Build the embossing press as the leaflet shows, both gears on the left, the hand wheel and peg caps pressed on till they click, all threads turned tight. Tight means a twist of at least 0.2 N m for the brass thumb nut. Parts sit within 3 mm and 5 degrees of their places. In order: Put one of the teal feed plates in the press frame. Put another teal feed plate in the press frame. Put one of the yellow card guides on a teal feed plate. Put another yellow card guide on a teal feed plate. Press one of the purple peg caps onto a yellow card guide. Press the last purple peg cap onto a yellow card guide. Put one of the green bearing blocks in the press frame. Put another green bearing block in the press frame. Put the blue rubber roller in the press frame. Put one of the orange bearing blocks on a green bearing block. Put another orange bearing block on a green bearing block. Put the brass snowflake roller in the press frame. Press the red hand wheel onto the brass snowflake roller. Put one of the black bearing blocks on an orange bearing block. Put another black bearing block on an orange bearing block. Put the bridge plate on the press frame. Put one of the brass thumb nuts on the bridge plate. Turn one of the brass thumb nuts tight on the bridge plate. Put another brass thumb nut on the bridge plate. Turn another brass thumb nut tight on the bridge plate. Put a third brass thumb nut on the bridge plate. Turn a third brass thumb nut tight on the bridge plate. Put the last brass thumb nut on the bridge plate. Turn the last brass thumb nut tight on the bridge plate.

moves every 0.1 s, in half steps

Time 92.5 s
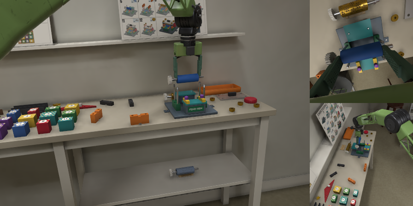C519 R536563508499600505598500518095e487447415

R507540462486500499500
R504570483
R503582495
R500570497499500498500
R500550500
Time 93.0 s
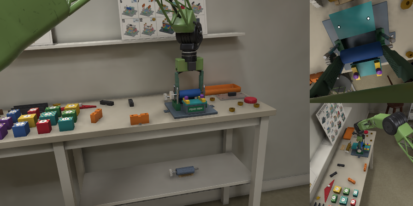C519 R537580504500600500598500518095e490454419

R500532500
R500514500
R500502500
hold
hold
R500500500
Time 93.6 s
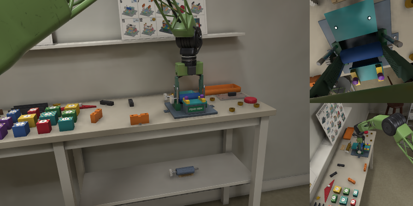C519 R537584504500600500598500518095e490456420

R500502500
R500506500
R500506500500502500500
R500508500
R500508500
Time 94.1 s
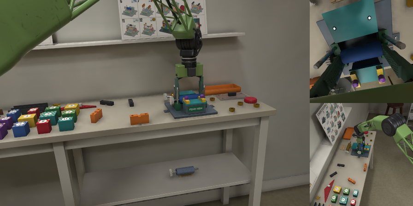C519 R537586504500600500599500517095e491457420

R500508500
R500508500
R499506498
hold
R500500500
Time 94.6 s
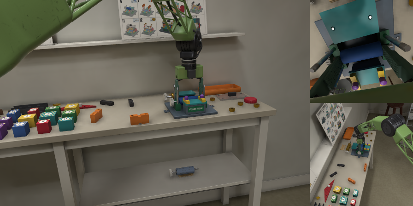C519 R537587504500600500599500517095e491458421

hold
hold
R500502500500500500510
R500502500500500500508
hold
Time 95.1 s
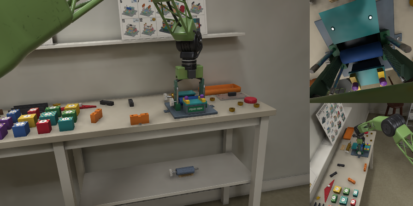C519 R537587504500600500599500517104e491459421

hold
R500486500
R499462498
R487434498
R469412495500502500500
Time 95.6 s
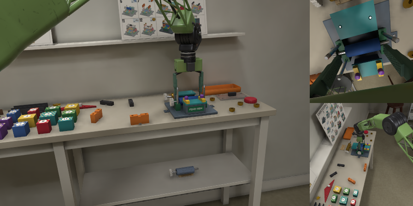C519 R535577504500600500599500517104e489454419

R441416490500506500500
R413440485500510500500
R391472483500512500460
R380498479500512500460
R376514478498512501460
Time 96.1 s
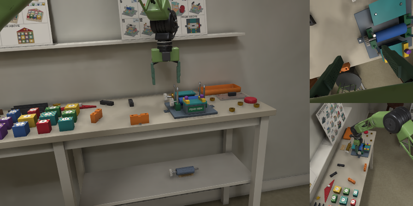C519 R508568499500600501600500507089e474435414

R376520478498512501460
R377520479498512501460
R376518478500512500468
R376520478500512500500
R376520478498514501500
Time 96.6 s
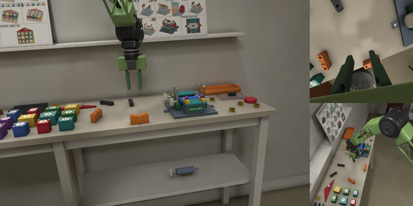C519 R474573493500600500600500495036e454427415

R377520479498514501500
R377522479498512501500
R378520478501512502500
R385522480501512502500
R406532483498508501500
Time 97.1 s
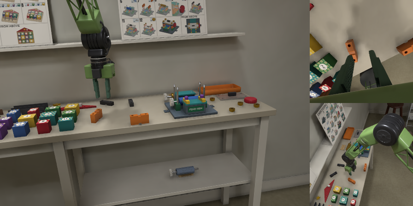C519 R442579487500600500599500484036e435424417

R437546488498506501500
R466548495
R486538496
R496524498
R500510500
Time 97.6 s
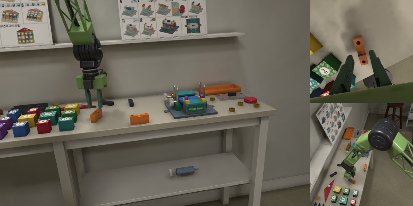C519 R436589485500600500598500482036e430429422

hold
R500500500
hold
R500512500
R500530500
R501540502
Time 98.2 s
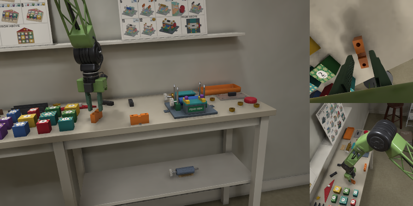C519 R436593486499600500598501482036e430432423

R501536502
R500522500500502500500
R500510500
hold
R500500500500500500464
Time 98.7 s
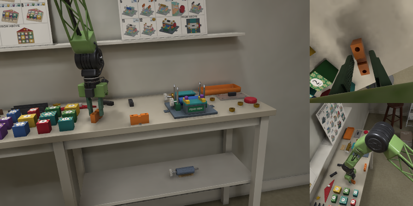C519 R436597486499600500598500481036e430435426

hold
hold
hold
hold
hold
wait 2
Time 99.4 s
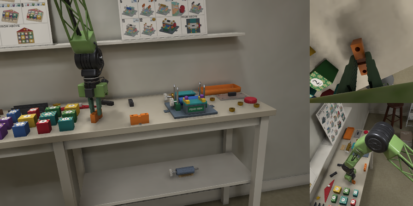C519 R436597486499600500598500481020e430435426

R503478500
R511454501500498500500
R536438506500494500500
R563440512500492500500
R590450515500490500500
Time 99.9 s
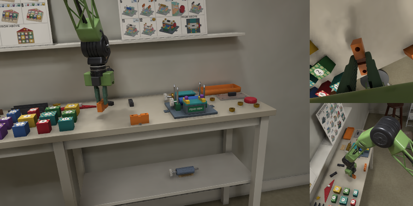C519 R446585487499600500599501485020e435429421

R606460520500488500500
R616468522500486500500
R616468522500486500500
R615466520502486499500
R615466520502486499500
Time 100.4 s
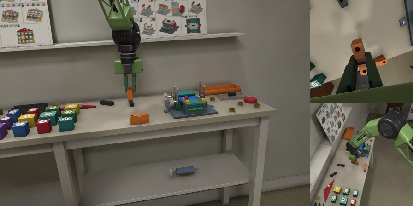C519 R477575493499600500600501499020e453429417

R616468522500486500500
R616468522500486500500
R615468520500486497500
R612468520500486497500
R602472518500488500500
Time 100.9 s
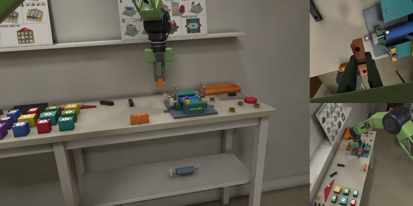C519 R508566499500600500599501512020e470433414

R590476515500490500500
R569488512502492499500
R550502510502494499500
R529516507
R511518504
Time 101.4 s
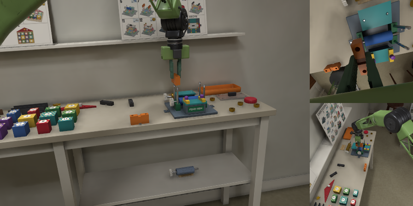C519 R522566502500600500599500517020e479439415

R500514500
hold
hold
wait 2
R500502500
R501506502500498500500
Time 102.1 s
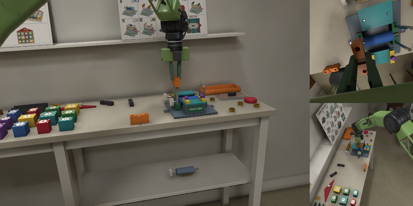C519 R522568502500600500598500517020e480440415

R501508502
R500510500
R500510500
R498510501
R500508500
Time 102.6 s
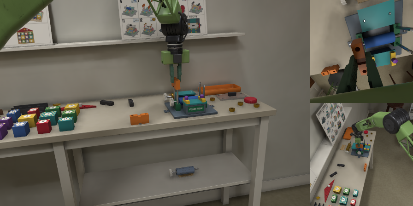C519 R522570502500600500598500518020e480442416

R500508500
hold
hold
hold
hold
R500522500
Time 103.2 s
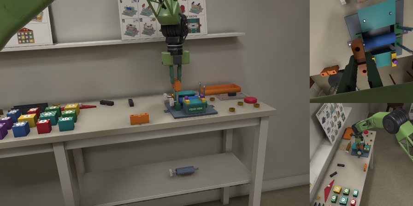C519 R522571502500600500598500518020e480443416

R500546500
R500562500
R499560498
R500546500
R500532500500500500510
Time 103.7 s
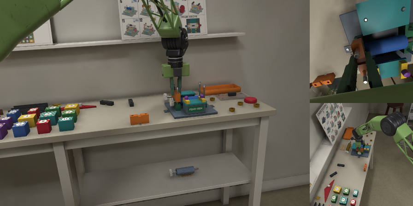C519 R522585502500600500598500518020e482450420

R500516500500500500507
hold
hold
hold
hold
R500476497
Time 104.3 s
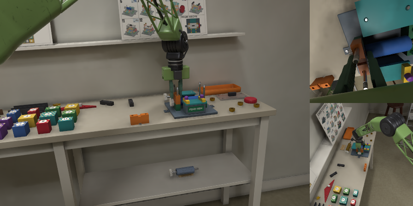C519 R522587502500600500598500518027e483451421

R501448489
R505422469
R505414451
R494422444
R474446446498500501540
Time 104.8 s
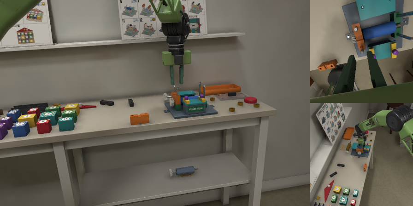C519 R522568493500600501598500518027e480435411

R446486449498500501540
R420518450500498500540
R402538450499498498540
R396546452497498500540
R399548455498498501528
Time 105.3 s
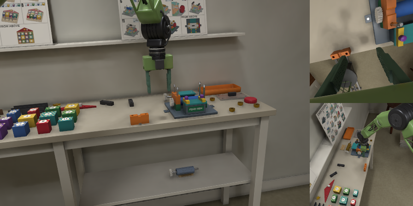C519 R501573479500600500598500519077e469425407

R405546457
R425544464500498500500
R444544474
R470538486
R488528495
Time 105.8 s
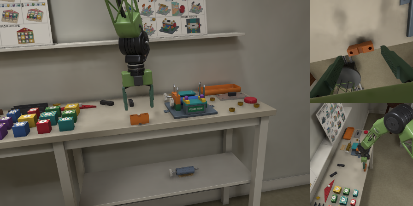C519 R483585471500600500598500520090e461425411

R499514498
R500506500
hold
hold
R500520500
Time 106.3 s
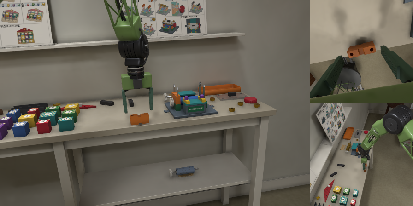C519 R482587470500600500598500520090e461426412

R500540500
R500542500
R502528499
R502514499
hold
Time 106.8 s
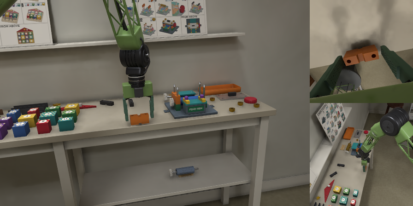C519 R483595470500600500598500520090e463432416

hold
R500498500500498500460
R500500500500498500460
R500500500500500500460
R500500500500500500460
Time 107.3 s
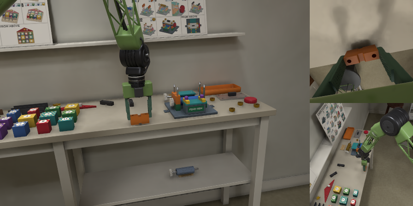C519 R483595470500600500598500521074e463432416

R500500500500500500490
R500500500500500500490
R500500500500500500490
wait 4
R500478500
R503452503500502500500
R514420507500510500500
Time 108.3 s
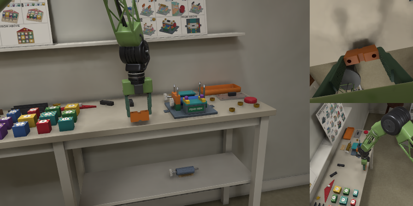C519 R483590471500600500598500521073e462428413

R530404517500520500500
R552406527498534501500
R572422538498548501500
R590446547500558500500
R600460552502564499500
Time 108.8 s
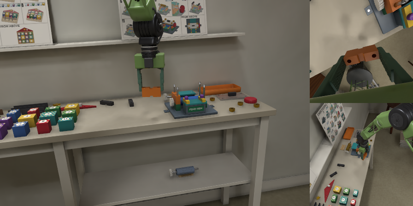C519 R499568479499600499599500484073e467422405

R603472556502568499500
R605478555500570500500
R605478555500570500500
R605478555502568499500
R604478553502568499500
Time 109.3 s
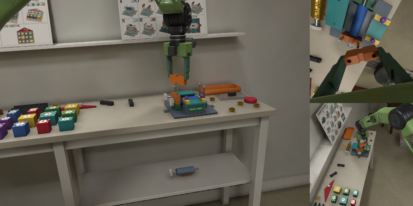C519 R527561494499600500569500427073e482434409

R601478553502566499500
R591486548499560498500
R578496542500552500500
R556516531502538499500
R537534518502524499500
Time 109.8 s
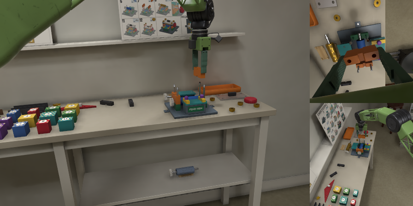C519 R549559506499600500523500403073e494452415

R516538510
R505528503500502500500
R500514500
hold
hold
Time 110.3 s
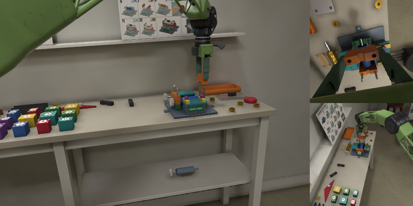C519 R552565507499600500519500402073e497457416

R498498501
hold
hold
R500500500
R500504500500502500500
R500508500
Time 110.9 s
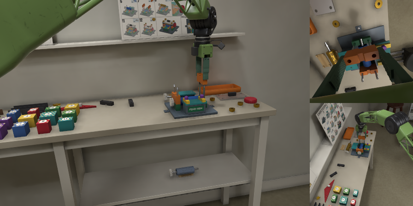C519 R552566507499600500518500402073e497457417

R500510500
R500508500
R500510500
R500510500
R500510500
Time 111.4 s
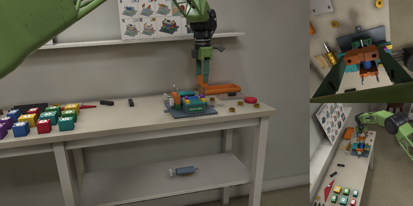C519 R552568507499600500518500402073e497458417

R499508498
hold
R500502500
hold
hold
R500522500
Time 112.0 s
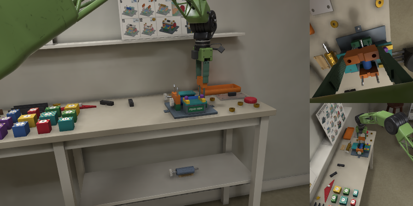C519 R552569507499600500518500402073e497458417

R500546500
R500562500
R500556500
R500544500
R500532500500500500510
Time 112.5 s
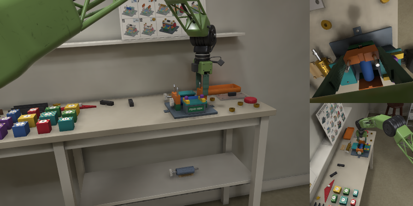C519 R552584507499600500518500402074e499465420

R500514500502500499508
hold
R500500500500500500500
hold
hold
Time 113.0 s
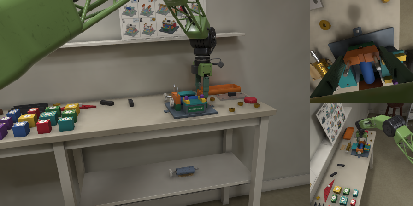C519 R552585507500600500518500402082e499466420

hold
hold
hold
R500476500
R498450501
R495424507
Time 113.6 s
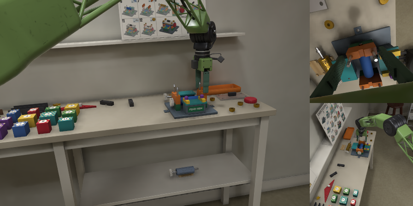C519 R551577507500600500518500402082e498463419

R489418515503500500500
R477436535510500502500
R463464552514500504461
R450508574518500503500
R441534588521500503500
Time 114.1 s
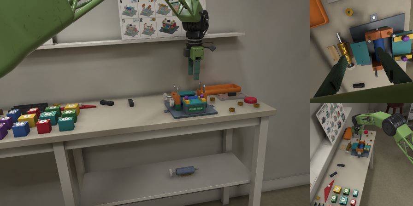C519 R542568521498599512518512402064e493459420

R439552589522500505500
R448562581521500503500
R463558558515500503500
R476556539510500502500
R491546523
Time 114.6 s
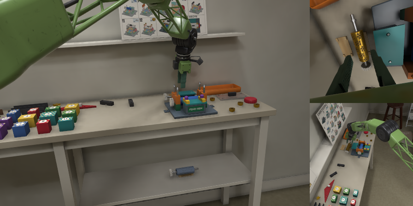C519 R531583537495597525517525405043e488470428

R496532511
R500512506
hold
R500502500
hold
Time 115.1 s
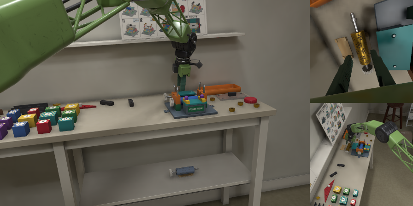C519 R531586539495597525517526405043e488474430

hold
hold
R498518504
R498536510
R498548513
R499546511
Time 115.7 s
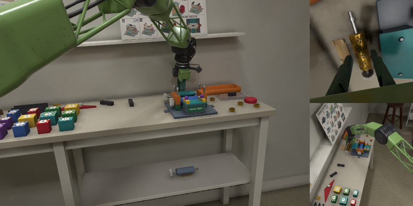C519 R531592540495597525517526405043e488479432

R499536508
R500526506
R500510503
R498504501
hold
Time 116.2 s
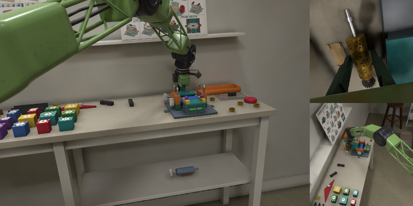C519 R531598542495597525517526405043e489484433

R500498500500500500460
R500500500500500500460
R500502500500500500460
hold
hold
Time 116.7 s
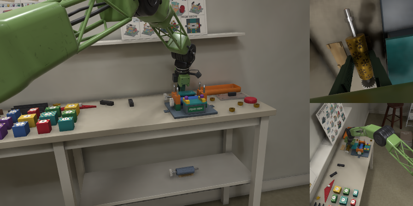C519 R530598542495597525517526405035e489484433

hold
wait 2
R500478497
R500452494
R503412485
R507390471499500498500
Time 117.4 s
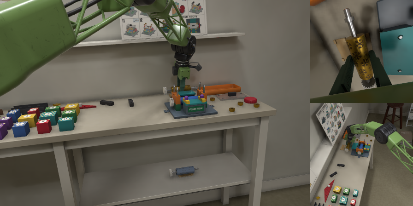C519 R531586539495597525517526405035e488477431

R510394444492500499500
R513414420485500497500
R518440398479500497500
R519458389475500495500
R518486398476500497500
